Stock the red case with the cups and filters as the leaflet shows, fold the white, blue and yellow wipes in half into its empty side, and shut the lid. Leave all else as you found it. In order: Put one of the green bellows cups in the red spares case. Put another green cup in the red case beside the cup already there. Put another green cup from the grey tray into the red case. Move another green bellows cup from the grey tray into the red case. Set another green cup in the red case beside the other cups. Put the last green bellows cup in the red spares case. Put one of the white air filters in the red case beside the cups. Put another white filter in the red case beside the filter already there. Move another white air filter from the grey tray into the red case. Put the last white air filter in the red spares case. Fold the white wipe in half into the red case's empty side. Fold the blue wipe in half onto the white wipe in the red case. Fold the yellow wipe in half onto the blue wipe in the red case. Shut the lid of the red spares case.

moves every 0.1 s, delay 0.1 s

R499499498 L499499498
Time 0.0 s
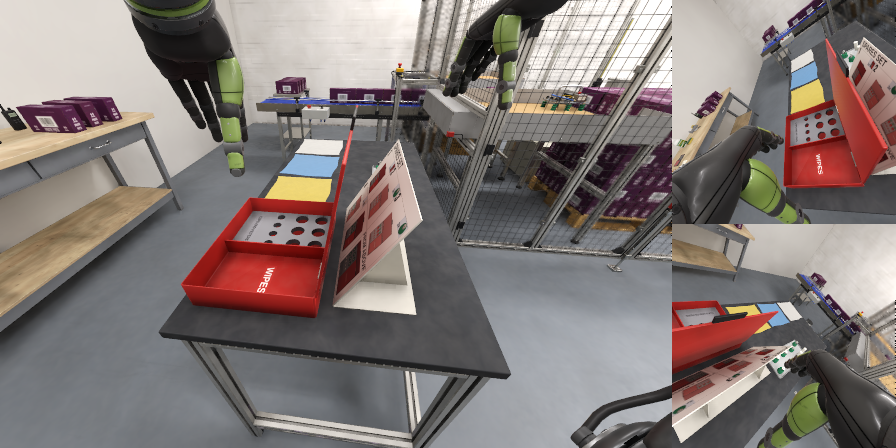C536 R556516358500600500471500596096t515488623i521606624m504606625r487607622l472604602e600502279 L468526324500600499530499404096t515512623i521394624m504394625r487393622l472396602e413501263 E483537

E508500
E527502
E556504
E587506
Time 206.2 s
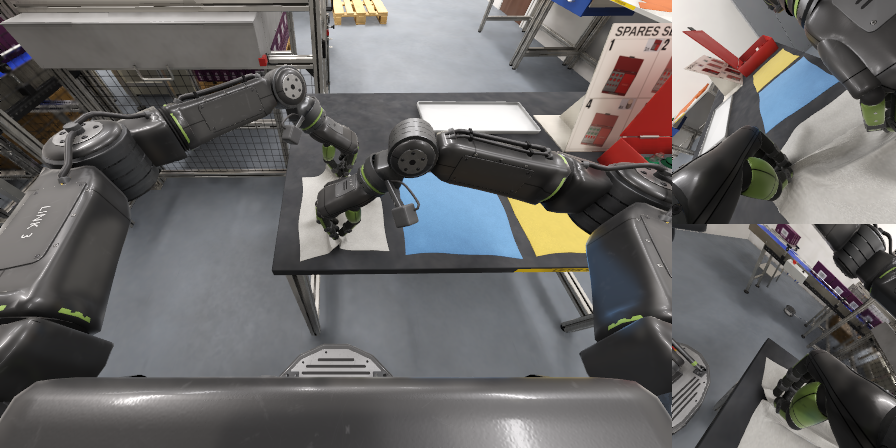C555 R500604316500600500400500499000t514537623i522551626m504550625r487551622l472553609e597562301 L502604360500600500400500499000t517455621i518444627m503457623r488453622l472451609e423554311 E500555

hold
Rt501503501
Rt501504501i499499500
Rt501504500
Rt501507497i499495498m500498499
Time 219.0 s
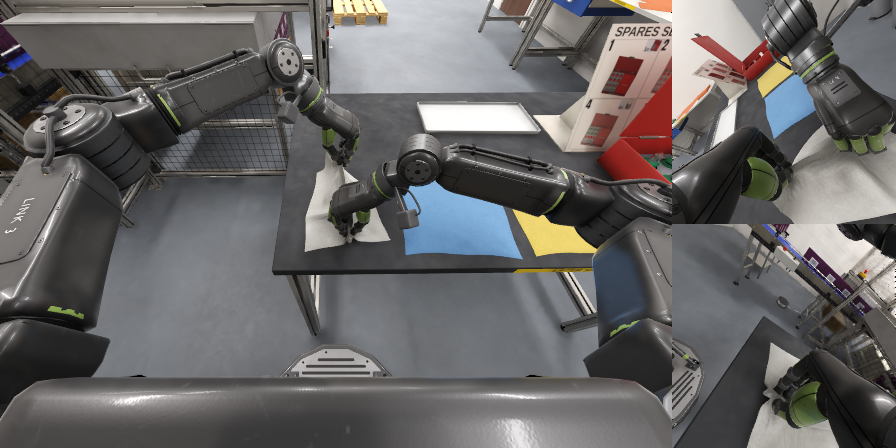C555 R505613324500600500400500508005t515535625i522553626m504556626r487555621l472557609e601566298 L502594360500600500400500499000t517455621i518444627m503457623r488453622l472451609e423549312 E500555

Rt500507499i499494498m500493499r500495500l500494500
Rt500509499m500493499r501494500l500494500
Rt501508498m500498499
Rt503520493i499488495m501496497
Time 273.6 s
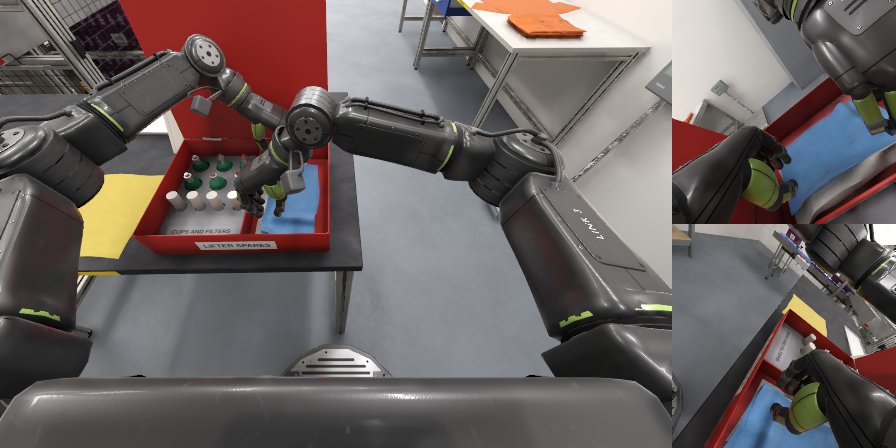C555 R465595324500600500400500501022t515529624i521565625m504566625r487565622l472568609e563558314 L465595368500600500400500501022t515472624i521435625m504435625r487434622l472433609e408551305 E500555

R518475495 L518475496
R523479494 L524479494
R528483494 L528483493
R529486493 L529486492
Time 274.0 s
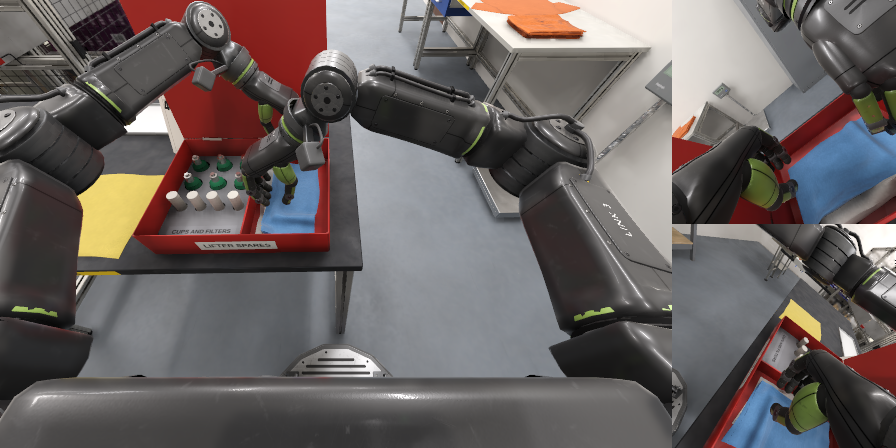C555 R472585323500600500400500501022t515529624i521565625m504566625r487565622l472568609e569553313 L472585366500600499400500501022t515472624i521435625m504435625r487434622l472433609e411547307 E500555

R529489492e525494493 L529489492e512492504
R530491492 L530491492
R530493492 L530492492
R530495491 L531494491
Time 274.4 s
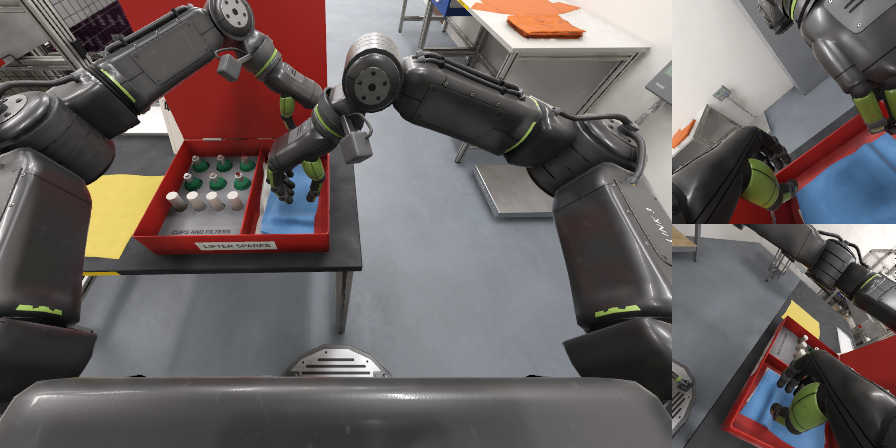C555 R484580320500600500400500501022t515529624i521565625m504566625r487565622l472568609e581552310 L485580364500600499400500501022t515472624i521435625m504435625r487434622l472433609e416544309 E500555

R529496491 L529495491
R527497492 L527497492
R522498494 L522498493
R516499495 L516499495e508496501
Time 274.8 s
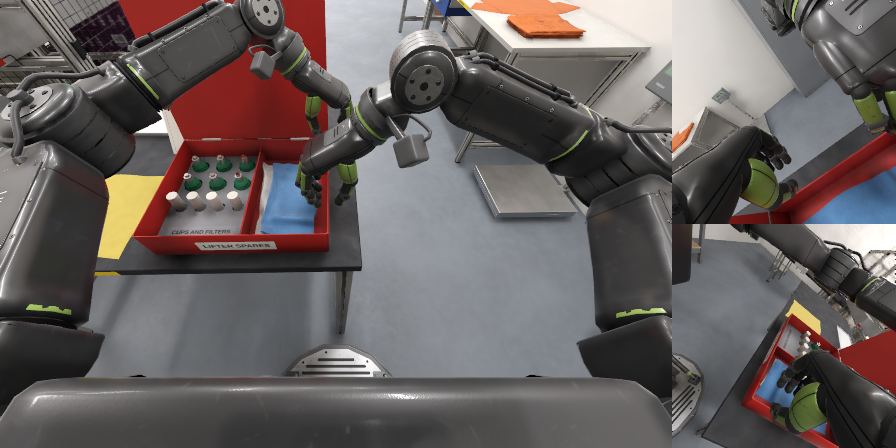C555 R497579317499600500400499501022t515529624i521565625m504566625r487565622l472568609e592553305 L497579360500600499400500501022t515472624i521435625m504435625r487434622l472433609e422543311 E500555

R508499497 L507499497e505495501
Le503499501
L499499499
hold
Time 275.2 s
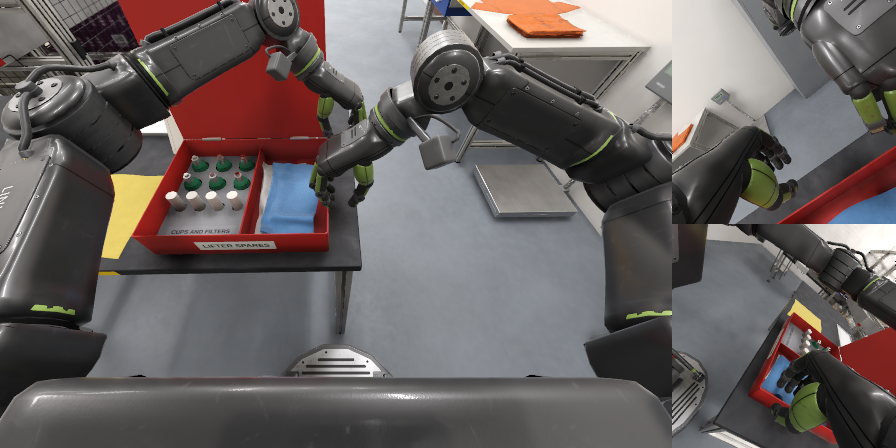C555 R501578316500600500400500501022t515529624i521565625m504566625r487565622l472568609e596553303 L501578359500600499400500501022t515472624i521435625m504435625r487434622l472433609e424541312 E500555

hold
hold
hold
R498500499 L499499498
hold
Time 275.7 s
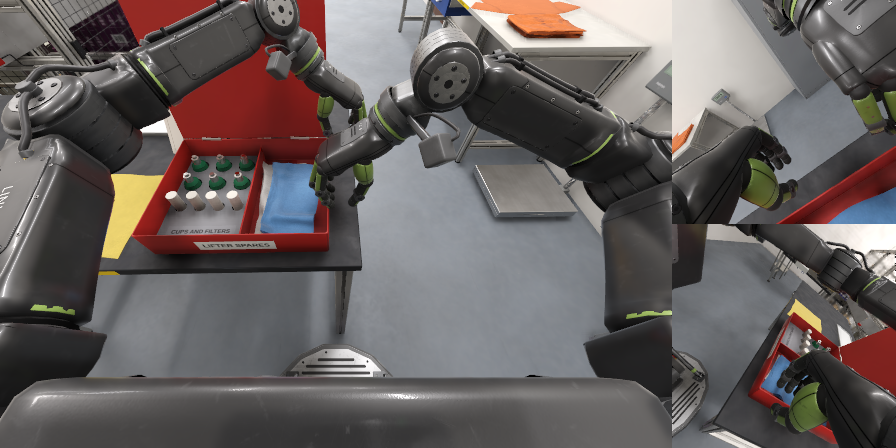C555 R501578316500600500400500501022t515529624i521565625m504566625r487565622l472568609e595553303 L502578359500600499400500501022t515472624i521435625m504435625r487434622l472433609e424541312 E500555

L499499499
R500499498
hold
B500502500
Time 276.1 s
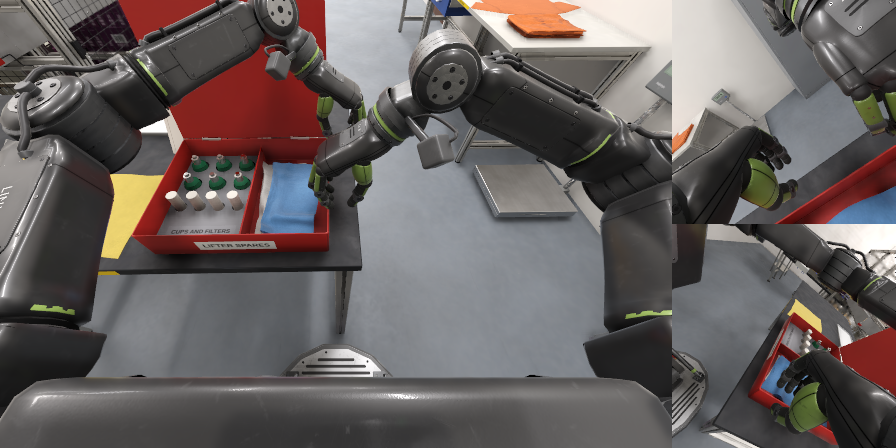C555 R501578316500600499400500501022t515529624i521565625m504566625r487565622l472568609e595553303 L501578359500600499400500501022t515472624i521435625m504435625r487434622l472433609e424541312 E500555

B500506500
B500513500
B500520500
B500527500
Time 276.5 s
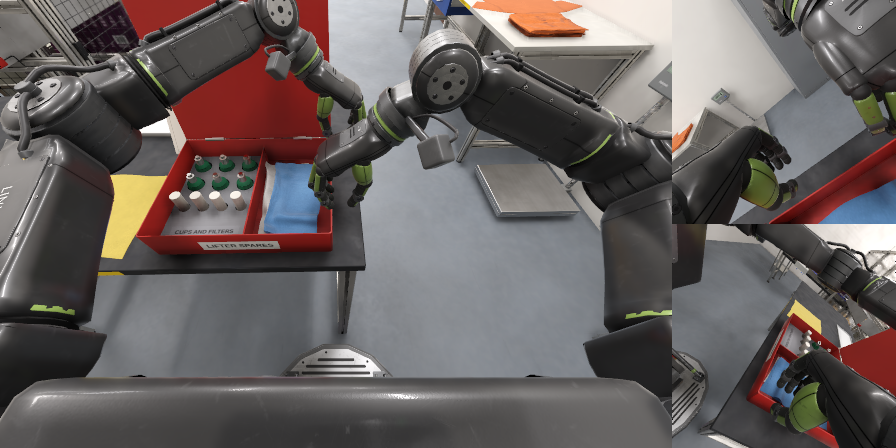C555 R500578316499600499400499501022t515529624i521565625m504566625r487565622l472568609e595553303 L501578359500600499400500501022t515472624i521435625m504435625r487434622l472433609e424541312 E500555

B500533500
B500540499
B500545499
B500550499
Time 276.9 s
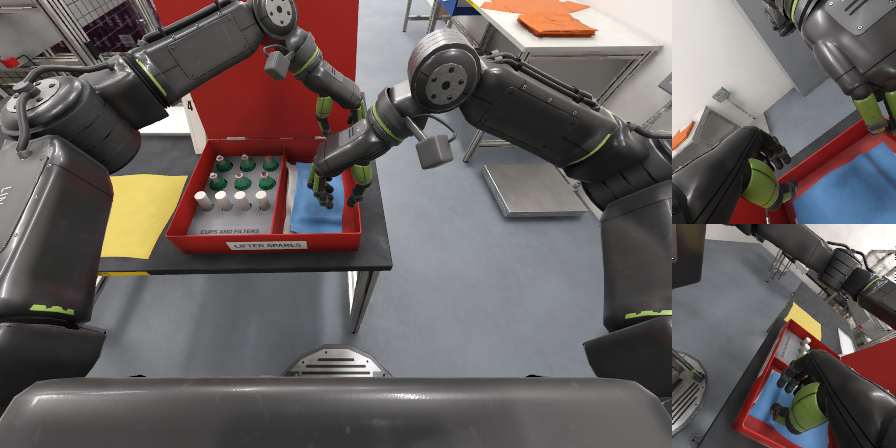C555 R501578316500600500400500501022t515529624i521565625m504566625r487565622l472568609e597553304 L501578359500600499400500501022t515472624i521435625m504435625r487434622l472433609e426541312 E500555

L498499499 B500554500
B500558500
B500562500
B500565499
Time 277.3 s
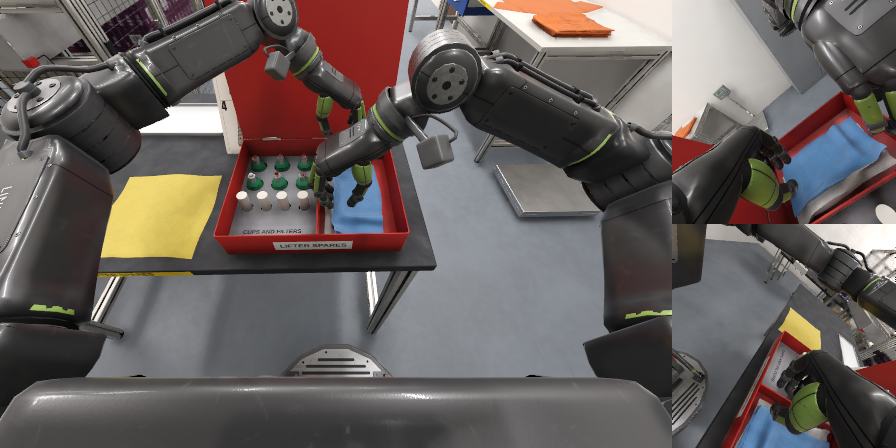C555 R501578316500600500400500501022t515529624i521565625m504566625r487565622l472568609e598553304 L501578359500600499400500501022t515472624i521435625m504435625r487434622l472433609e427541312 E500555

B500567499
B500569499
B500569500
B500569500
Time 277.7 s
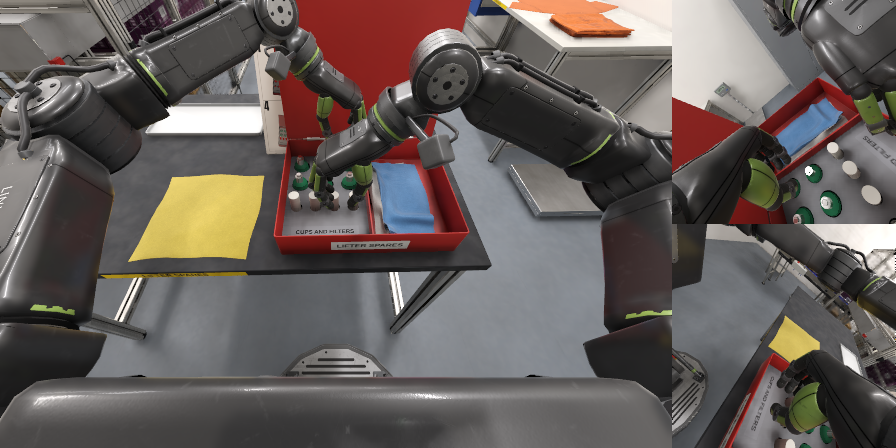C555 R501578316500600500400500501022t515529624i521565625m504566625r487565622l472568609e599553303 L501578359500600499400500501022t515472624i521435625m504435625r487434622l472433609e428541312 E500555

B500568499
B500567499
B500565499
B500563499
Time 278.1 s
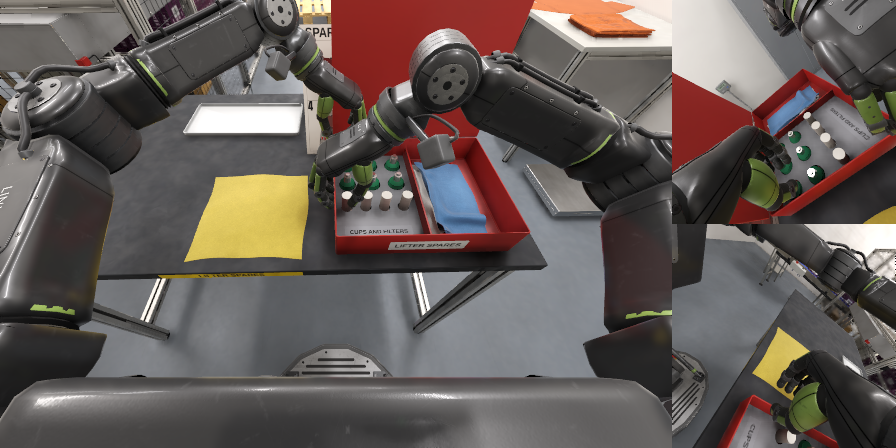C555 R501578316500600499400500501022t515529624i521565625m504566625r487565622l472568609e599553303 L501578359500600499400500501022t515472624i521435625m504435625r487434622l472433609e428541312 E500555

B500559500
B500555500
B500550500
B500545499
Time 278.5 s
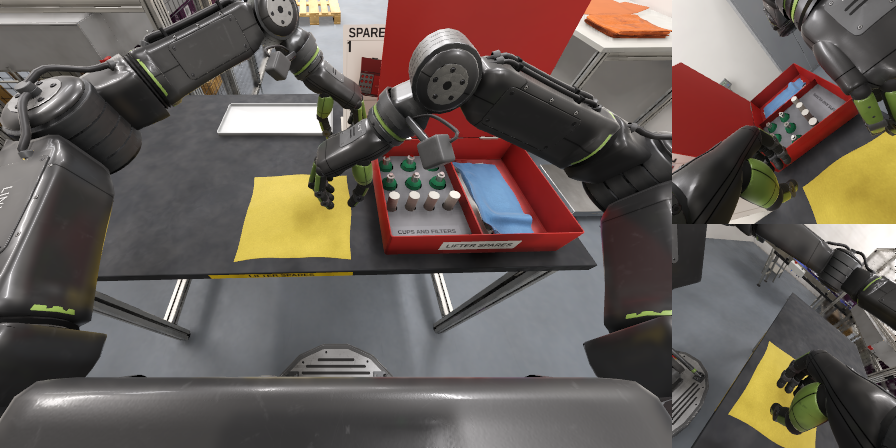C555 R501578316500600499400500501022t515529624i521565625m504566625r487565622l472568609e599553303 L502578359500600499400500501022t515472624i521435625m504435625r487434622l472433609e428541312 E500555

B500539499
B500533500
B500527500
B500521500
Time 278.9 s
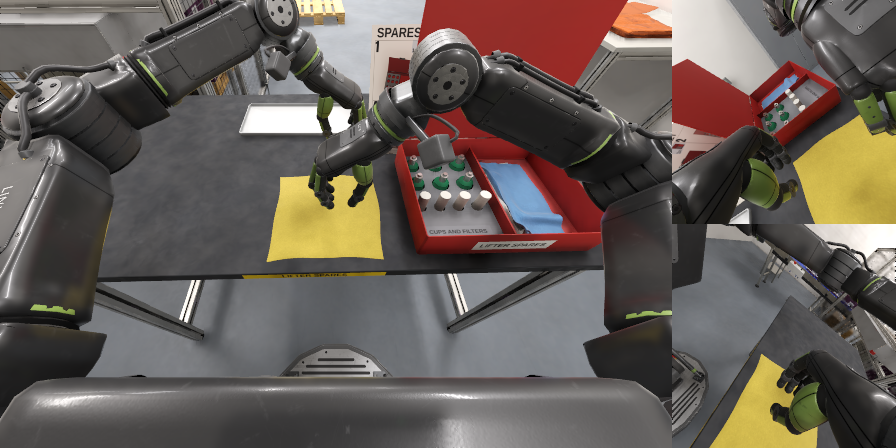C555 R501578316500600500400500501022t515529624i521565625m504566625r487565622l472568609e598553303 L502578359500600499400500501022t515472624i521435625m504435625r487434622l472433609e427541312 E500555

B501515500
B501507500
R502499500
hold
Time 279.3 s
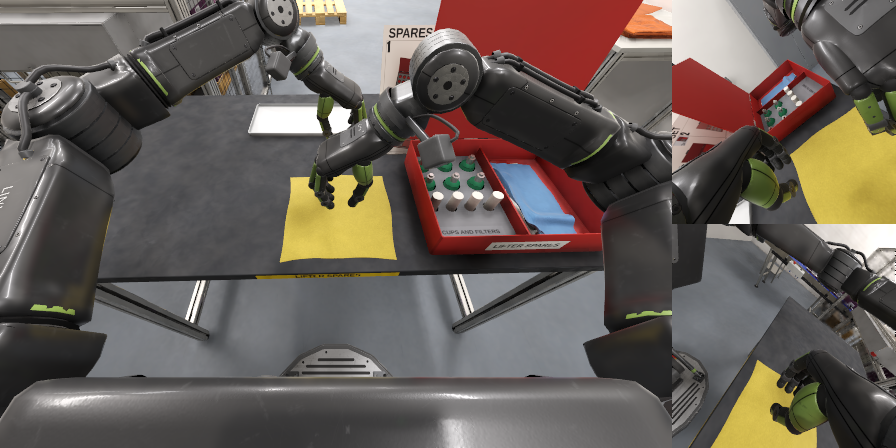C555 R501578316500600500400500501022t515529624i521565625m504566625r487565622l472568609e596553303 L502578359500600499400501501022t515472624i521435625m504435625r487434622l472433609e425541312 E500555

hold
hold
hold
R498507498t500492500i500508500m500507500r500508500l500508500 L497507498t500507500i500492500m500492500r500492500l500492500
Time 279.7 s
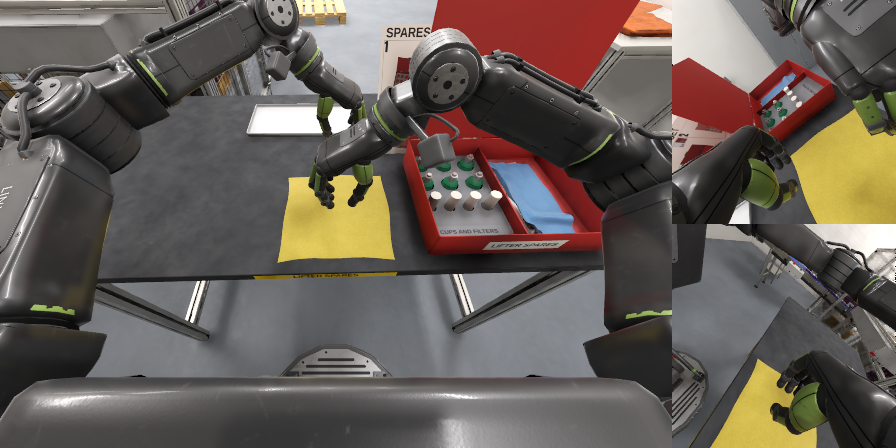C555 R501578316500600500400500501022t515529624i521565625m504566625r487565622l472568609e595553303 L501578359500600500400500501022t515472624i521435625m504435625r487434622l472433609e424541312 E500555

R498516498t500490500i500510500m500510500r500509500l500510500 L497516497t500510500i500490500m500490500r500490500l500490500
R498524497m500508500r500509500 L496524497500499500500
R497529497501499500500 L495529497
R497533497 L495533497
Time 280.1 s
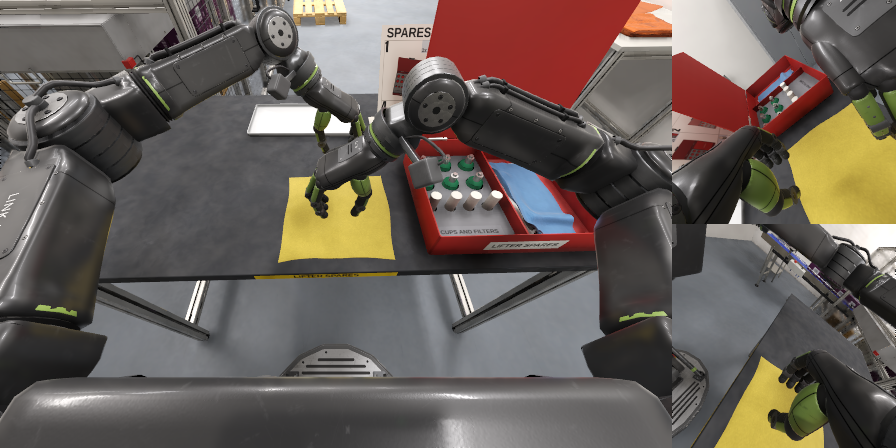C555 R500586315500600500400500501040t515519624i521575625m504575625r487575622l472577609e596556303 L500586359500600500400500500041t515481624i521425625m504425625r487425622l472423609e422545311 E500555

R497535497 L496535497l500499500e495518498
R498535497 L497535498e495516497
R499533498 L499534498e500517499
R500530499 L500530498e500516498
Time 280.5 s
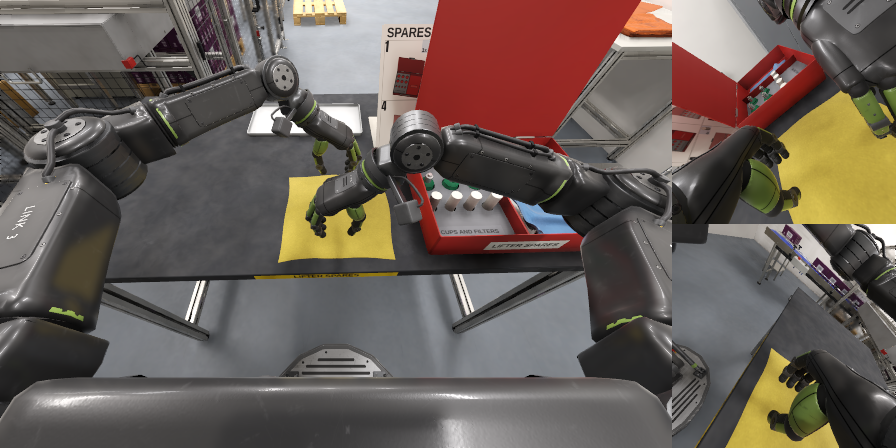C555 R499601315500600500400500500041t515519624i521575625m504575625r487576622l472577609e596564301 L499601358500600499400500500042t515482624i521425625m504425625r487424622l472422609e420552311 E500555

R500524500 L500523499
R500519499 L499519499
R500510499 L500511500501499500500
R500505499 L500505499
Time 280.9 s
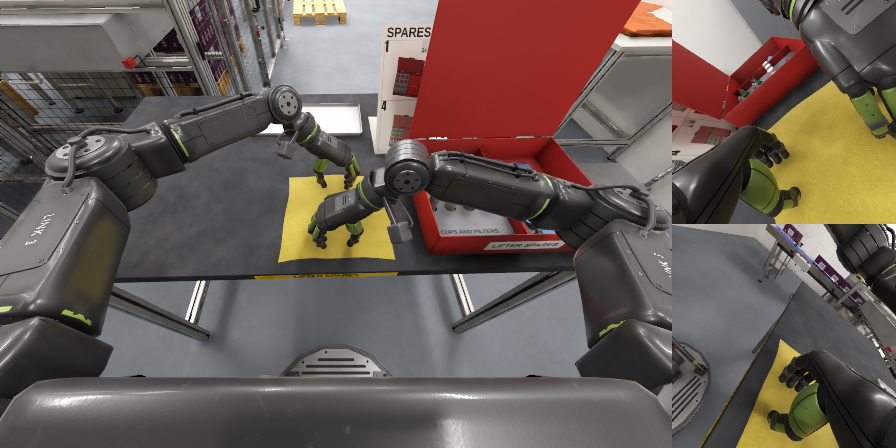C555 R499612315500600500400500500041t515519624i521575625m504575625r487576622l472577609e596570299 L499612358500600499400500500042t515482624i521425625m504425625r487424622l472422609e420558310 E500555

hold
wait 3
R499500499 L500499499
L500500499
R500501499 L500501499
